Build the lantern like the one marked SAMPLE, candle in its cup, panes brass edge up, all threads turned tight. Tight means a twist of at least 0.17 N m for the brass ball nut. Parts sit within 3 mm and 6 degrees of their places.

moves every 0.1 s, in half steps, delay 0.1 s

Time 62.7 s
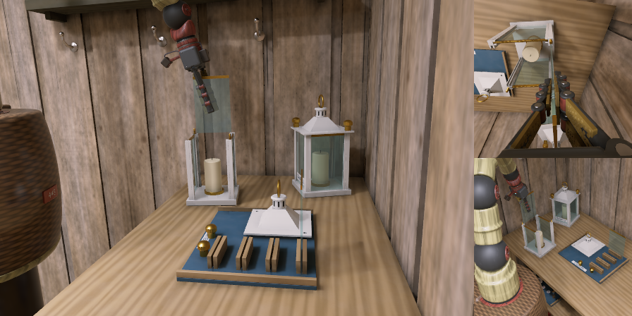C513 R478525532528596500506498600003e398385485

R497502498
hold
hold
hold
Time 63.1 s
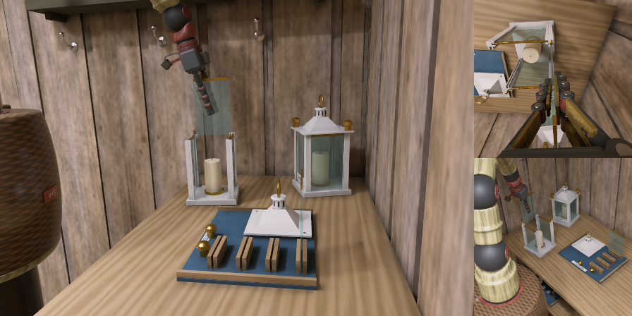C513 R478527532528596500506498600003e399386486

R497506496
R497518496
R497538498
R498550499
R497566498500500500500
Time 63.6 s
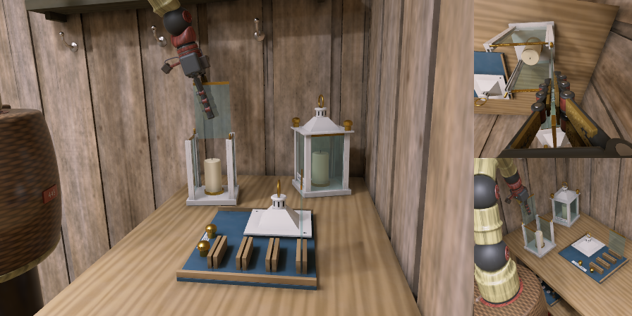C513 R478531531528596500506498600003e400388487

R497572498
R497574498499500502500
R497574498
R495568497498500499500
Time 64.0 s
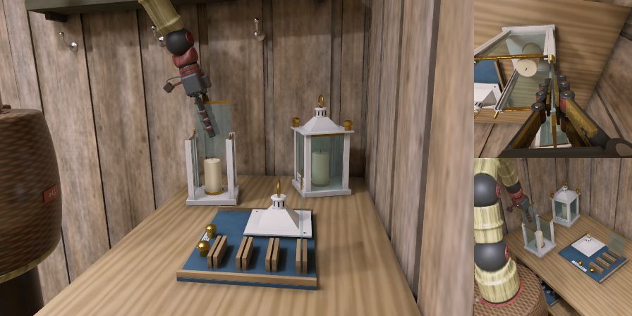C513 R478546532528596499507499600003e406397492

R495562497498500499500
R497544498
R497530498
R495512497
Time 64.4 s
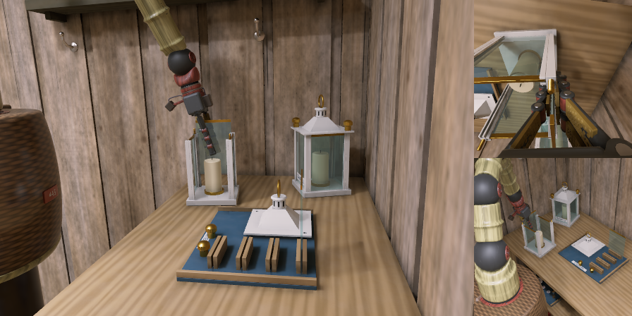C513 R478559532527596498507500600003e411406496

hold
hold
hold
R497502498
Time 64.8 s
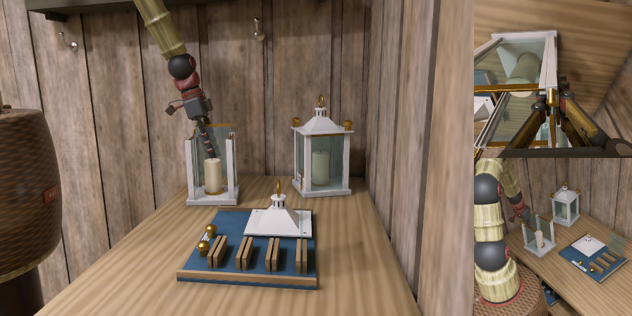C513 R478561531528596498507500600003e412407496

R497510498
R497518498
R497520498
R497518498
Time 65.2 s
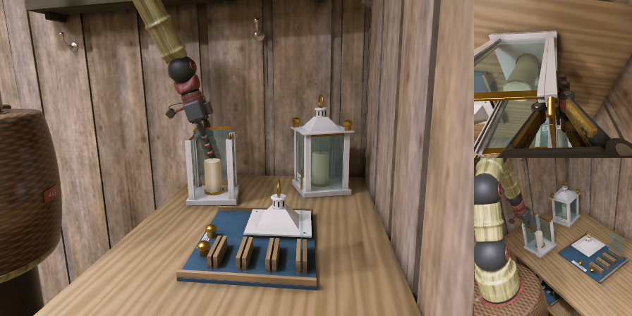C513 R478564532528596498507500600003e412409497

R497514498
R496510495
R496506495
R497502498
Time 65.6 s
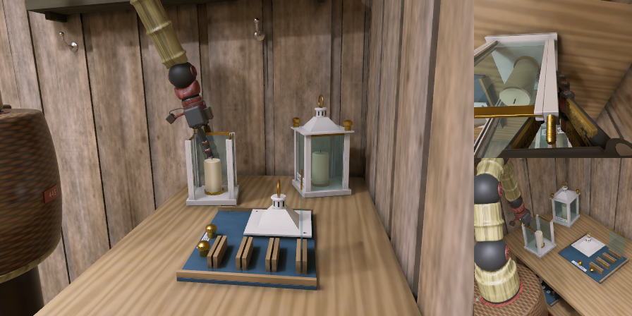C513 R478568532528596498507500600003e414412498

R497500498
hold
hold
R497500498500500500510
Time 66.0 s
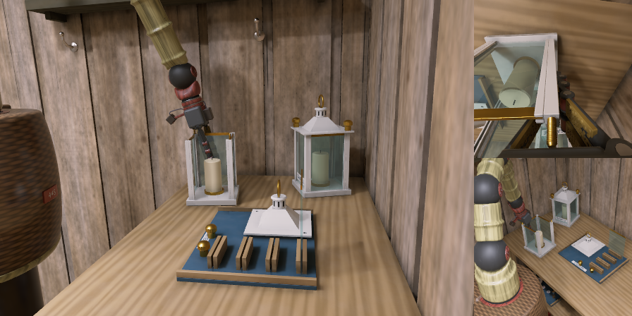C513 R478568532528596498506500600003e414413498

R497500498500500500509
hold
hold
R497500496
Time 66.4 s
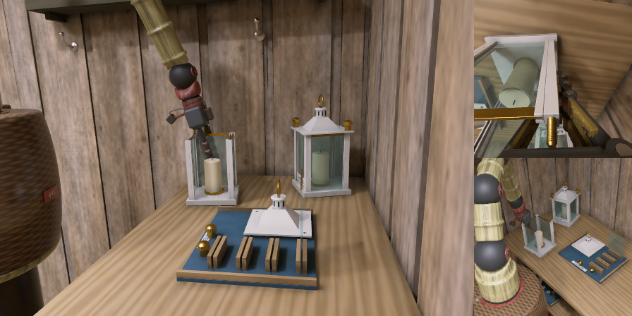C513 R478568532527596499506500600012e414413498

hold
R497492496
R497480496
R499454497
R499426497
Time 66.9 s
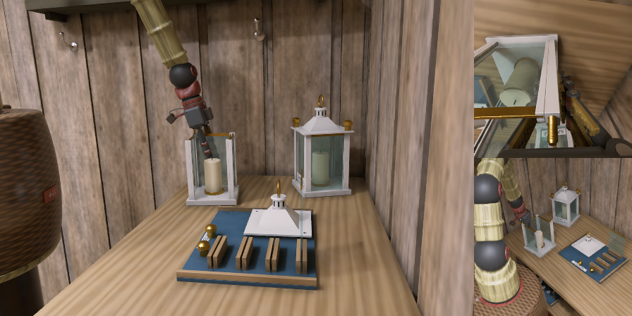C513 R478567531527596498506500600015e414412497

R498400499
R497390498
R499390497498500499511
R501402494
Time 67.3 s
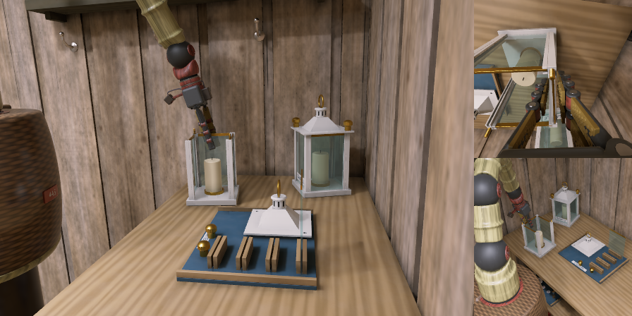C513 R478550531528596499506500600015e408400493

R508422482499494502500
R515444460500482504500
R527464432501472507500
R536482408500466509500
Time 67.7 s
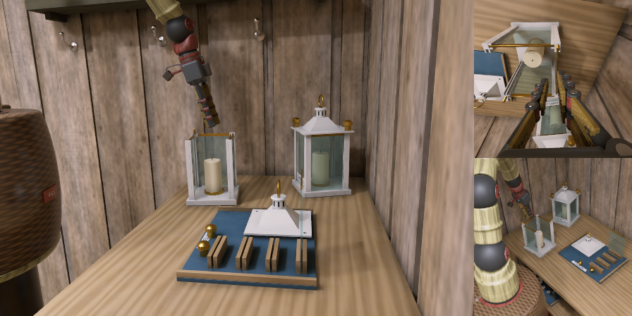C513 R479534528527596500501500600019e403390486

R541492395498464508500
R543496391499462506500
R541498390497460505500
R541496390497460505500
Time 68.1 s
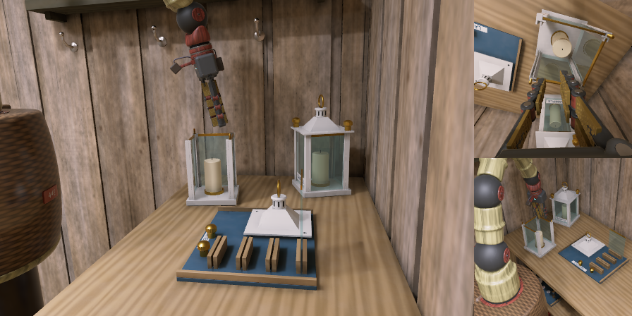C513 R487532509521598506477499597026e408387475

R543496391494460506500
R543498391494460506500
R543500391494462506500
R541500390494462506500
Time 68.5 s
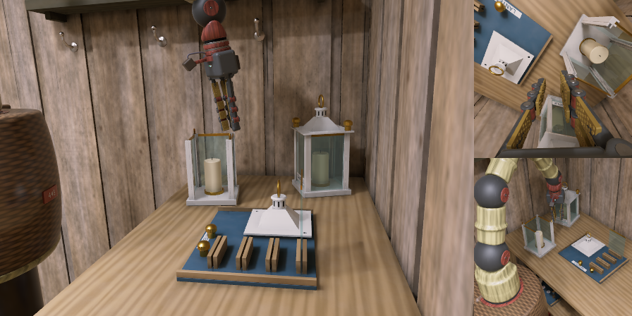C513 R496532487514599508451500587026e415389464

R542502388494462506500
R542504388495462504500
R543506391494462503500
R543506391494462503500
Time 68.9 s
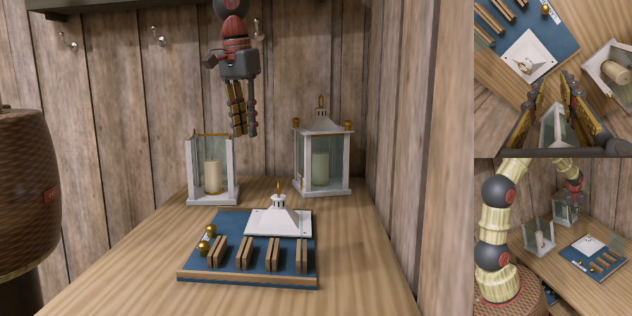C513 R505533465508599509430499572026e422393453

R543506391492462502500
R541506390492462502500
R543504391492462502500
R543500391492464502500
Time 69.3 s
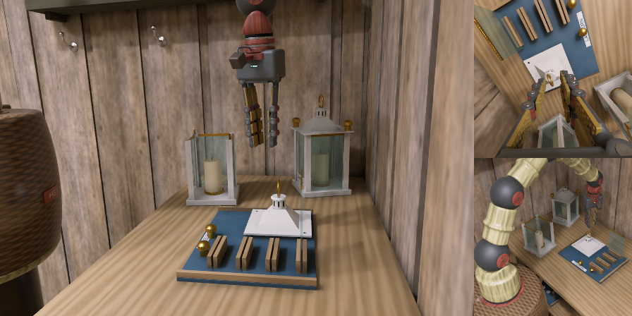C513 R514535443503600506414500551026e430400443

R542502393493466501500
R540502401493468501500
R531508416493474501500
R525512436496480500500
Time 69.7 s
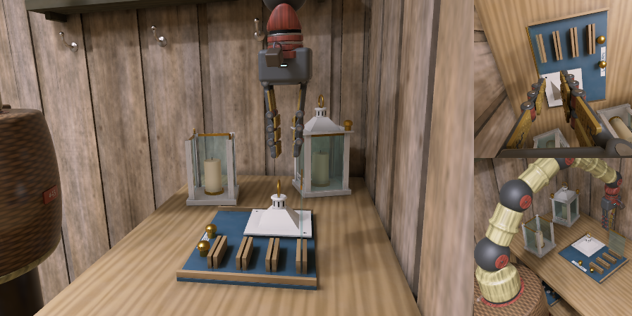C513 R523536422500600503404499528026e436408433

R515516458497488498500
R508514477
R502508492
R497502501498500499500
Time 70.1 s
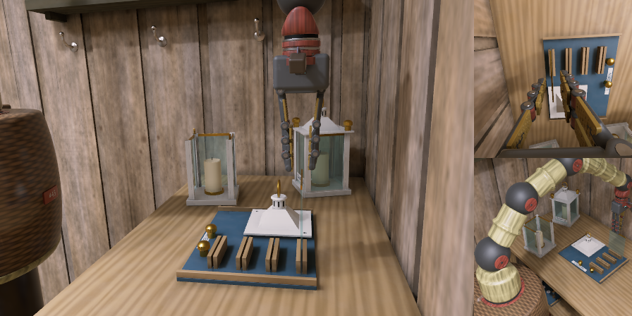C513 R527540412500600501402500519026e439414429

hold
R498498503
hold
hold
